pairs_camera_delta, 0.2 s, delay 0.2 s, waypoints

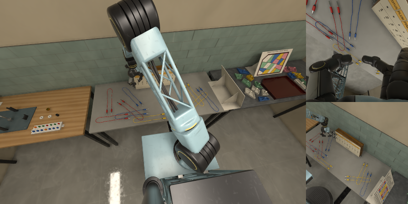R -140 -171 980, 6 56 82, 67 -64 38, 26, tips 0 -26 158, 30 123 159, 0 23 160, -30 123 159. Base. Camera 1067, 0 -53 -85

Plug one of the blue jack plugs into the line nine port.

position x=+0 y=+5 z=+8 rotation rx=+0.0 ry=-0.8 rz=-0.7 grip=+1 thumb thumb_x=+0 thumb_y=+0 thumb_z=+0 index index_x=+0 index_y=+2 index_z=-2 middle middle_x=+0 middle_y=+0 middle_z=+0 ring ring_x=+0 ring_y=+1 ring_z=-1 | base forward=+0 left=+0 turn_left=+0.0
